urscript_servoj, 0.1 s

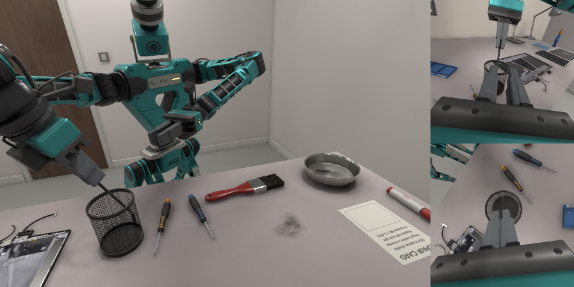R joints 113 65 -104 67 -59 105 -97, 453 -422 175, -11 40 -91, 97 23 -1, 5. L joints 98 4 -110 98 -40 -20 -41, 408 -254 178, 21 -97 -9, -98 -21 0, 20. Torso joints 141. Camera 846 -504 369, -64 65 -41, 73 68 -7
servoj([1.9742, 1.1350, -1.8212, 1.1724, -1.0294, 1.8255, -1.6858]) # right
rq_move(243) # right
servoj([1.7109, 0.0630, -1.9128, 1.7060, -0.6962, -0.3545, -0.7232]) # left
rq_move(201) # left
set_torso([0.141])

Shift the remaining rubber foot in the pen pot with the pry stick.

servoj([1.9746, 1.1373, -1.8202, 1.1807, -1.0283, 1.8233, -1.6801]) # right
rq_move(254) # right
